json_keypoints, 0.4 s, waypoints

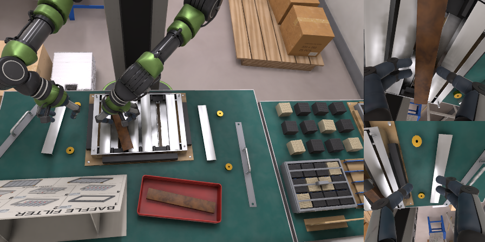R 372 -246 95, 1 0 -100, 0 -100 0, 46, tips 0 -32 145, 12 31 146, -12 31 147. L 367 -68 41, 0 0 -100, 28 -96 0, 43, tips 0 30 129, 12 -30 130, -12 -29 130. Base. Camera 787 3 877, -44 16 -88, 9 99 14
{"right": {"points": [371.3, -245.9, 215.2, 371.7, -212.7, 95.2, 372.0, -278.9, 95.1], "thumb": [0.0, -32.2, 145.5], "index": [11.5, 31.2, 146.4], "middle": [-11.5, 31.2, 146.6]}, "left": {"points": [366.8, -68.3, 161.3, 375.7, -97.9, 41.1, 357.9, -37.7, 41.4], "thumb": [0.0, 30.3, 129.0], "index": [11.5, -29.7, 130.3], "middle": [-11.5, -29.5, 130.1]}, "base": [0.0, 0.0, 0.000]}

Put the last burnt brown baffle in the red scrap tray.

{"right": {"points": [371.5, -246.1, 215.0, 372.0, -212.7, 95.0, 372.3, -279.2, 95.0], "thumb": [0.0, -32.2, 145.4], "index": [11.5, 30.7, 146.3], "middle": [-11.5, 31.3, 146.5]}, "left": {"points": [364.3, -69.8, 154.3, 374.4, -98.2, 34.0, 356.2, -38.3, 34.6], "thumb": [0.0, 29.8, 128.9], "index": [11.5, -29.8, 130.2], "middle": [-11.5, -29.6, 130.0]}, "base": [0.1, 0.0, 0.000]}
